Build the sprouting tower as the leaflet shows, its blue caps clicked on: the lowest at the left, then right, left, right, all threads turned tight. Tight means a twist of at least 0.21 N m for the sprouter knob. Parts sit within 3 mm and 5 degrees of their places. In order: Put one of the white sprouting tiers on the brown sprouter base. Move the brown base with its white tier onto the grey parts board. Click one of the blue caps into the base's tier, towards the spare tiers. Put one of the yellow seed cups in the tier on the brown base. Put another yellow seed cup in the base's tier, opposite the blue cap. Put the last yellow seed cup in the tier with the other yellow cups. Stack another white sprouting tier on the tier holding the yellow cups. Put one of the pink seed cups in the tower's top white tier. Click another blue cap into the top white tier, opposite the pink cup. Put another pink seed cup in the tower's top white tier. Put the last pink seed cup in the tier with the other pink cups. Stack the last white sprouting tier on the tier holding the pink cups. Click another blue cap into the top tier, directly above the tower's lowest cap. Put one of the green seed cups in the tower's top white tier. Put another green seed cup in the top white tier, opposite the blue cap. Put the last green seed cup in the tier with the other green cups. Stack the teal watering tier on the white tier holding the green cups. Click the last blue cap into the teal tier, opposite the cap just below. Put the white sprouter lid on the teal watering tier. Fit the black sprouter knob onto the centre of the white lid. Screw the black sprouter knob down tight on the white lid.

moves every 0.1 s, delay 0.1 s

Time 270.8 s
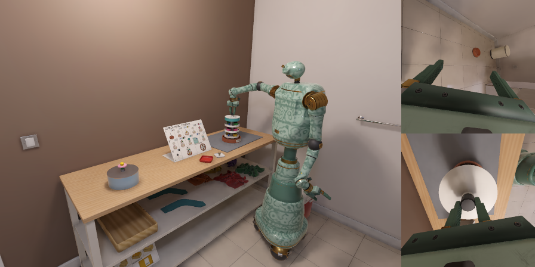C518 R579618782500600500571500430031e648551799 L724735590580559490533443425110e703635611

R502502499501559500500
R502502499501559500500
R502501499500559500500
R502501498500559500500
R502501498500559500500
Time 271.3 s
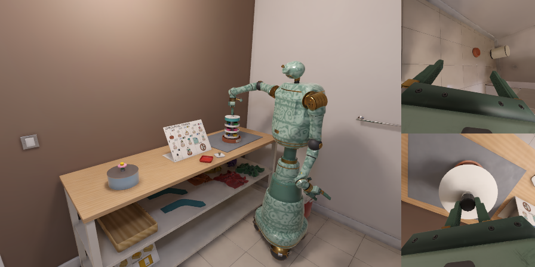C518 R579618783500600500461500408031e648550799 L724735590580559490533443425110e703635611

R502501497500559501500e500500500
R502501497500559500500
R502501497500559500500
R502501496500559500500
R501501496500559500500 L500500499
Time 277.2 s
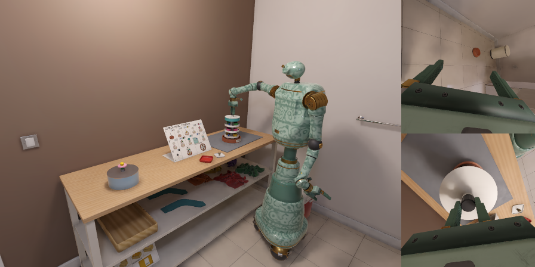C518 R580618782500600500512500401031e649550799 L724735590580560490533443425110e703635611

R500499498501562500500
R500499498500563500500
R500499498500563501500
R500499498501562501500
R500500499501561500500e500500500
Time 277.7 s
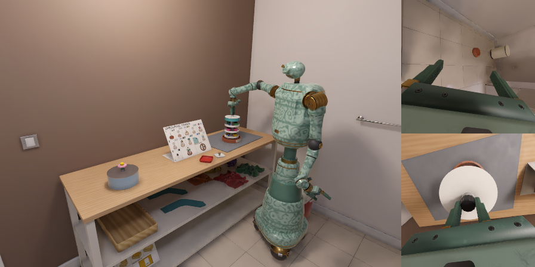C518 R580618782500600500422500437031e648549799 L724735590580560490533443425110e703635611

R500500499500561500500
R500500499500561500500
R501500499500557500500
R501500499500536501500
R501499499500514500500
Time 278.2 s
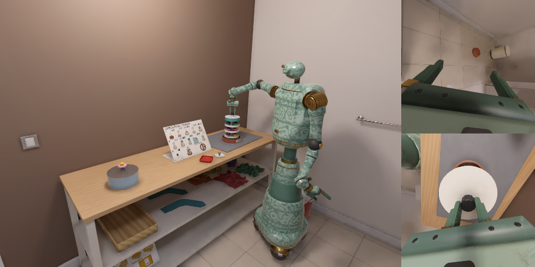C518 R579618782500600500407500537031e648547799 L724735590580559490533443425110e703635611

hold
hold
R501499499500475500510
R501499499500450500500
R501499499500438500500
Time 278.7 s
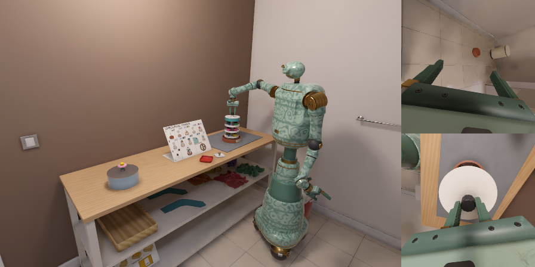C518 R580618782500600500400500509041e648547799 L724735590580560490533443425110e703635611

R500500500500438500500
R500500500500439499500
R500500500500439499500
R500500500499439499500
R500500500499439499500e500508501
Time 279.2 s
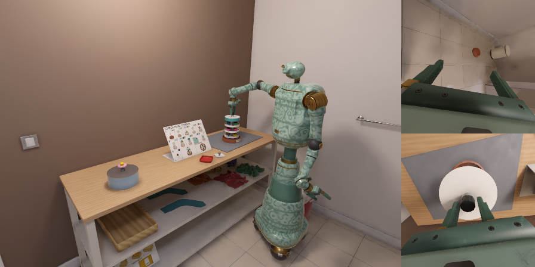C518 R580618782500600500440500420041e648548799 L724735590580560490533443425110e703635611

R500499500500439500500
R500499500500439500500
R501500500500439500500
R500500499500439500500
R500499500500439499500
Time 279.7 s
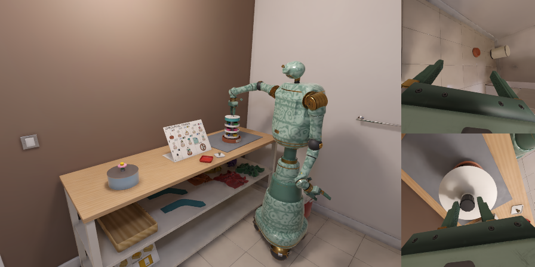C518 R580618782499600500556501417041e649550799 L724735590580560490533443425110e703635611

R500500500500439499500
R500500500499439500500
R500500499499439500500
R500499500500439500500
R500499500500439500500
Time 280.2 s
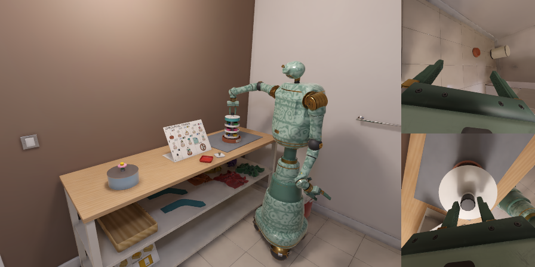C518 R579618782500600500599500515041e649551799 L724735590580560490533443425110e703635611

R500500500500439499500
R500500500500440499500
R500500500500439500500
R501499499499439500500
R501499499499439500500
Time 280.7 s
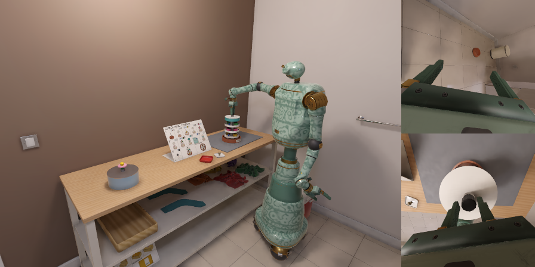C518 R579618782500600500540500592041e648552799 L724735590580560490533443425110e703635611

R500499500500448500486
R500500500500489500500
R500500498500533500500
R500500498500556500500e499501500
R500500498500562501494
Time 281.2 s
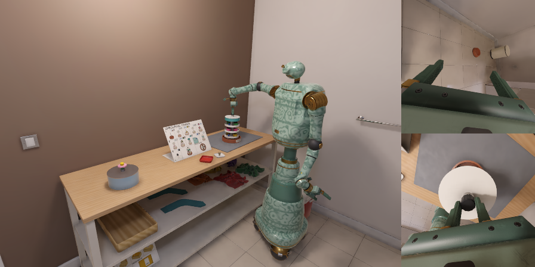C518 R580618782500600500520500598031e649552799 L724735590580560490533443425110e703635611

R500500498500563501500
R500500498500562501500
R500500498500562500500
R500500498500563500500e499501500
R500500498500562501500
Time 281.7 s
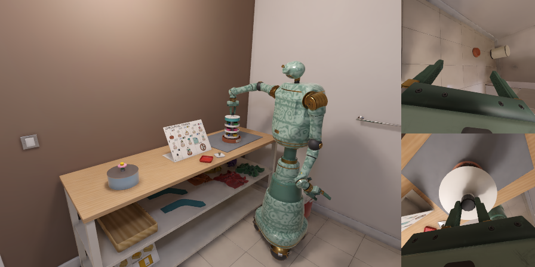C518 R580618782500600500599500512031e649552799 L724735590580560490533443425110e703635611

R500500498500562501500
R500500498500562501500
R500500498500562501500
R500500498500563501500
R501500498500563500500e499502500
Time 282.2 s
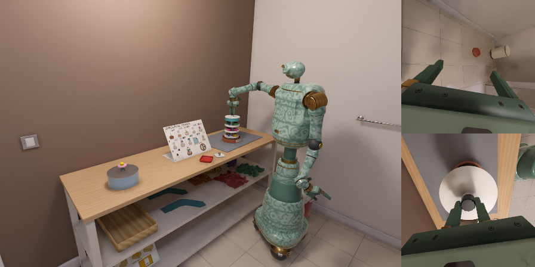C518 R579618782500600500564500423031e649551799 L724735590580560490533443425110e703635611

R501500498500563500500
R501500498501562500500
R501500498501562500500
R501500498501563501500
R501500498500563501500
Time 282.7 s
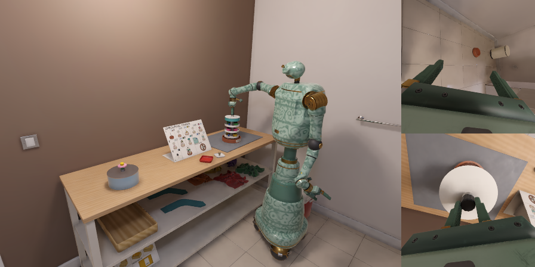C518 R579618782500600500448500415031e648550799 L724735590580560490533443425110e703635611

R501500498500562500500
R501500498500562500500
R501500498500562500500
R501500498500562500500
R501500498500559501500e501498500
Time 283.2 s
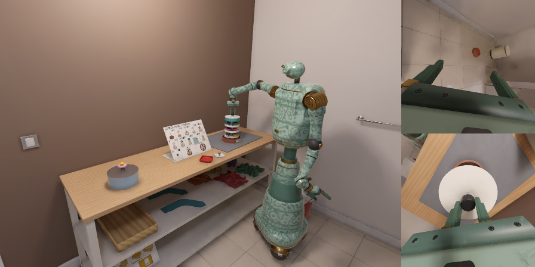C518 R579618782500600500400500510031e648548799 L724735590580560490533443425110e703635611

R501500498500538501500
R500500498500515500500
hold
hold
R500500498500476500510
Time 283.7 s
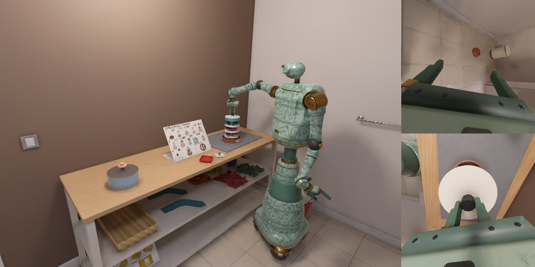C518 R579618782500600500409500542031e648548799 L724735590580560490533443425110e703635611

R501500498500451500500
R501500498499440500500
R500500500499439499500
R500500500500439499500
R500500500500439500500
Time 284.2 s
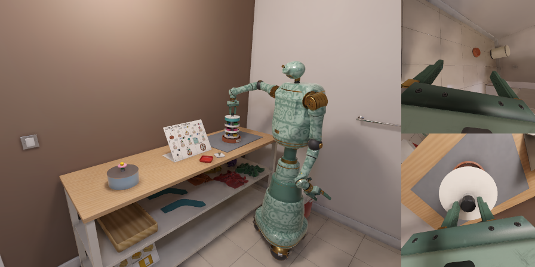C518 R580619782500600500411500454041e648549799 L724735590580560490533443425110e703635611

R500499500500439500500
R500499500500439500500
R500500499499439499500
R500500500499439499500
R500500500500439500500
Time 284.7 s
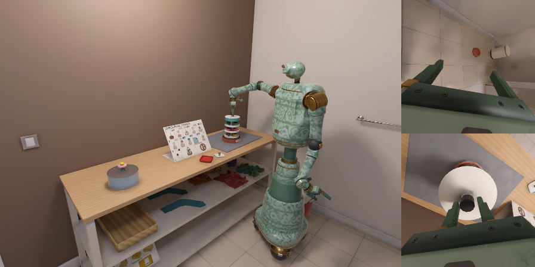C518 R580619782500600500503500400041e648550799 L724735590580560490533443425110e703635611

R501499500500439500500
R501499500500439500500
R500499500500439500500
R500500500500439499500
R500500500500439499500
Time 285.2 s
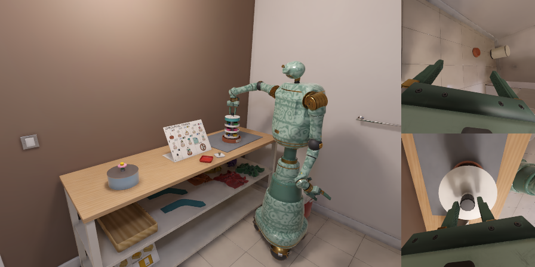C518 R580618782500600500592500460041e649550799 L724735590580560490533443425110e703635611

R500500500500439500500
R500500499499439500500
R500499499499439500500
R500500500500439500500
R500500500500439500500
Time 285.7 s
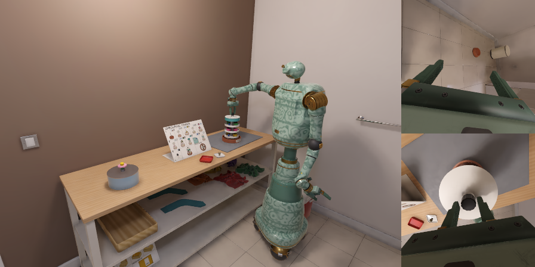C518 R579618782500600500568500573041e649552799 L724735590580560490533443425110e703635611

R500499500500439499500
R500499500500439499500
R501500500499447500486
R501500500500489500500e502502501
R500500498500534500500
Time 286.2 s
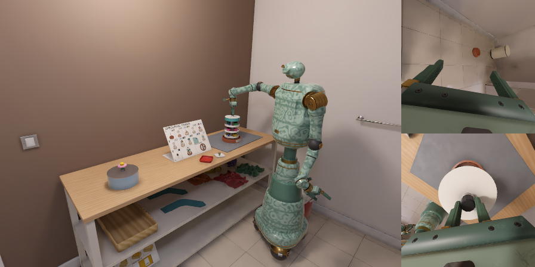C518 R579618782500600500487500599031e649552799 L724735590580560490533443425110e703635611

R500500498500557501500
R500500498500562501494
R501500498500563500500
R501500498500563500500
R500500498500562500500
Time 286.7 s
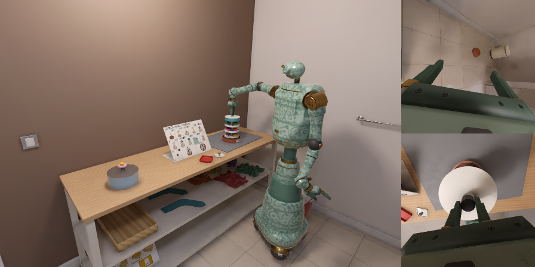C518 R579619782500600500584500554031e649552799 L724735590580560490533443425110e703635611

R500500498500562500500
R500500498501562500500
R500500498501562501500
R500500498500563501500e500500500
R500500498500563501500
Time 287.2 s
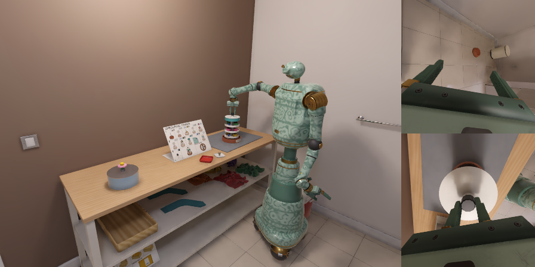C518 R580619782500600500591500458031e649551799 L724735590580560490533443425110e703635611

R500500498500562501500
R500500498500562501500
R500500498500562501500
R500500498500562501500
R500500498501563500500
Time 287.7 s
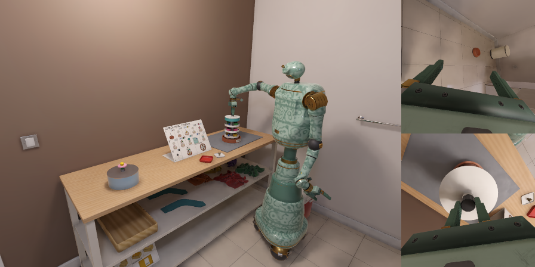C518 R579619782500600500490500400031e648550799 L724735590580560490533443425110e703635611

R500500498501563500500e499501500
R500500498501562501500
R500500498500562501500
R501500498500563500500
R501500498500562500500
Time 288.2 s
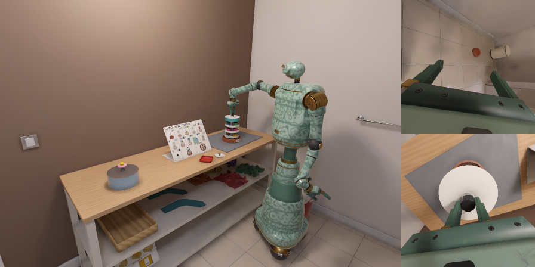C518 R579619782500600501410500456031e648549799 L724735590580560490533443425110e703635611

R501500498500562501500e500500500
R500500498500559501500
R500500498500538500500
R500500498500515500500
hold
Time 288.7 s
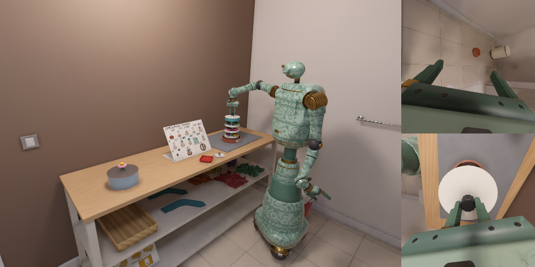C518 R579619782501600500409500541031e648549799 L724735590580560490533443425110e703635611

hold
R500499499500500500500
hold
hold
hold
R500499499500500500500
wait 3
R500499499500496500510
R500500499500476500500
R501500499500454500500
R501500499499442500500
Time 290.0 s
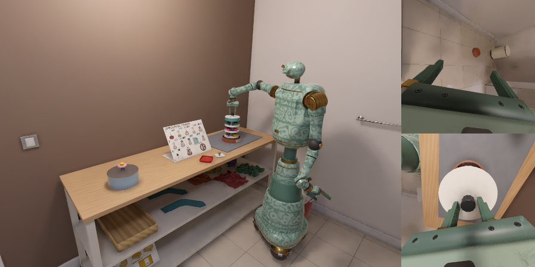C518 R579619782500600500404500528041e648549799 L724735590580560490533443425110e703635611

R500499500499439500500
R500500500500439500500
R500500500500439500500
R500500500500439499500
R500499500500439499500
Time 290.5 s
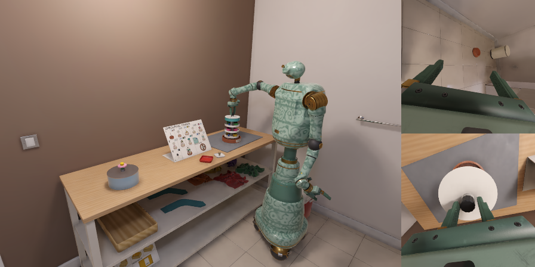C518 R579619782500600500440500420041e648550799 L724735590580560490533443425110e703635611

R500500500500439499500
R500500500500439500500
R500499500499439500500
R501499500499439499500
R501500500500439500500
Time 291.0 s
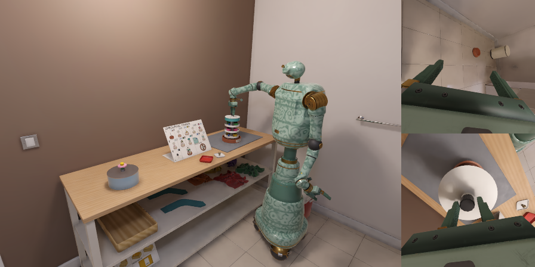C518 R579619782500600500536500407041e648550799 L724735590580560490533443425110e703635611

R500500500500439500500
R500499500500439500500
R500499499500439500500
R500500500500439500500e500506501
R500500500500439499500
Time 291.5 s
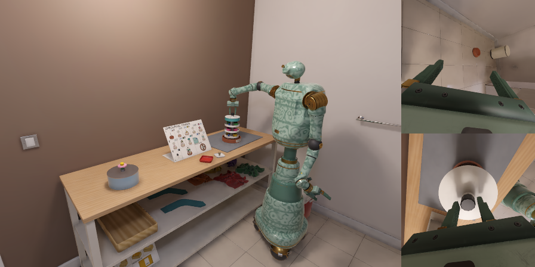C518 R580619782500600500600500504041e649552799 L724735590580560490533443425110e703635611

R500499500500440499500
R501500500500439499500
R500500499499439500500
R500500500499439500500
R500499500499439500500
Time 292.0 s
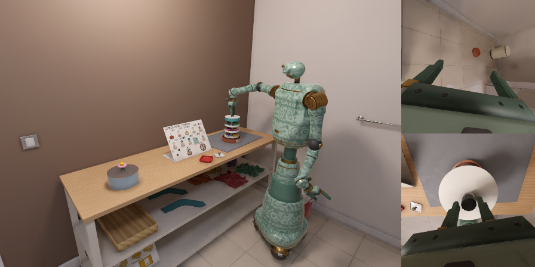C518 R579619782500600500550500586041e648553799 L724735590580560490533443425110e702635611

R500499500500447500486
R501500500500489500500
R501500498500534500500
R501500498500557500500
R501500498500561501494
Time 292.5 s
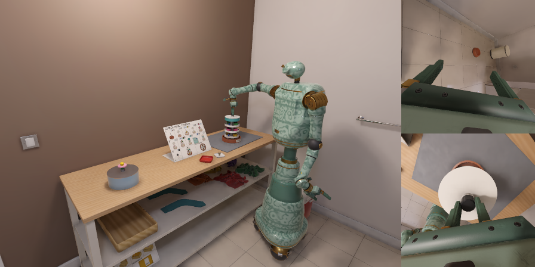C518 R579619782500600500510500599031e649553800 L724735590580560490533443425110e702635611

R501500498500562501500
R500500498500562500500
R500500498500563500500
R500500498500563500500
R500500498500562500500
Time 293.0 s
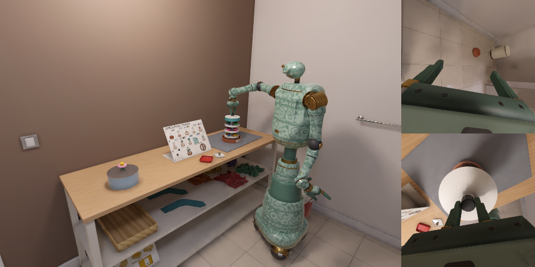C518 R579619782500600500597500524031e648552799 L724735590580560490533443425110e702635611

R500500498500562501500e500500500
R500500498500563501500
R500500498500563501500
R500500498500563501500
R500500498501562501500
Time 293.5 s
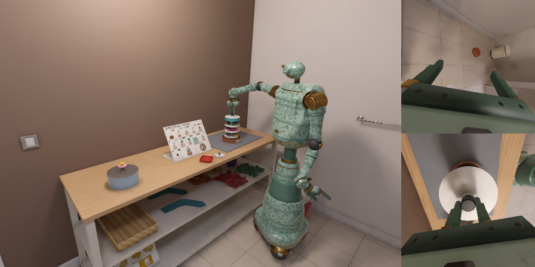C518 R580619782500600500572500430031e649551799 L724735590580560490533443425110e703635611

R500500498501562500500
R500500498500562500500e499502500
R500500498500562501500
R500500498501562501500
R500500498501563500500
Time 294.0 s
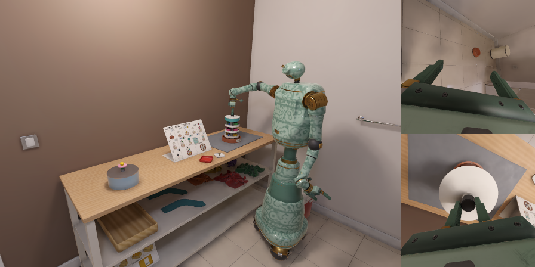C518 R580619782500600500458500409031e648550799 L724735590580560490533443425110e703635611

R500500498500562500500
R500500498500563500500
R500500498500562500500
R500500499501562500500
R500500499501558500500e500499500
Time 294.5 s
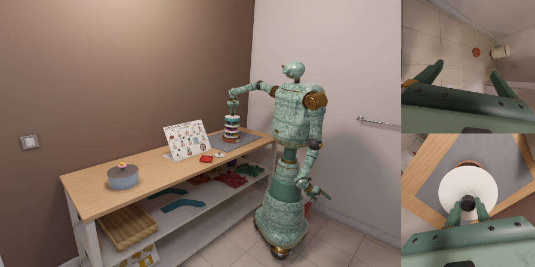C518 R579619782500600500401500488031e648549799 L724735590580560490533443425110e703635611

R500500498500538501500
R500500498500514501500
hold
hold
R500499499500500500500
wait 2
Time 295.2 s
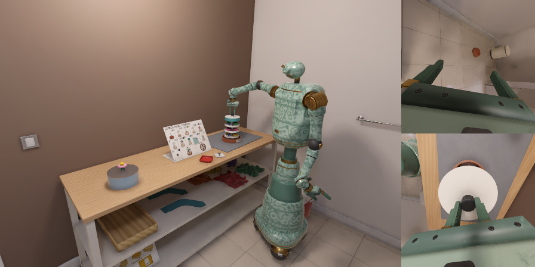C518 R579619782500600500409500542031e648548799 L724735590580560490533443425110e703635611

hold
R500500499500477500510
R501500499500455500500
R501500499500446500500
R500500500500446500500
R500500500499445499500
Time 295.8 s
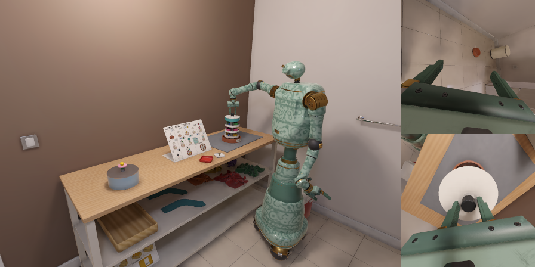C518 R579619782500600501404500472041e648549799 L724735590580560490533443425110e703635611

R500500500499445499500
R500499500500445500500
R500499500500446500500
R501499500500446500500
R501500500500446499500
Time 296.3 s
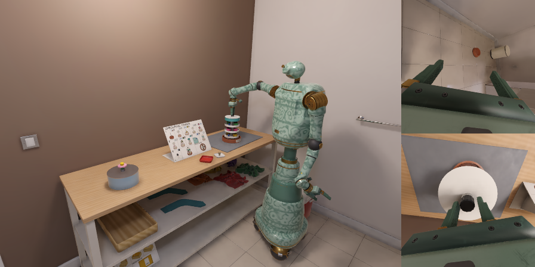C518 R580619782500600500472500404041e648550799 L724735590580560490533443425110e703635611

R500500500500445499500
R499500500500445500500
R500500500500445500500
R501499500500445500500
R500499499499445499500
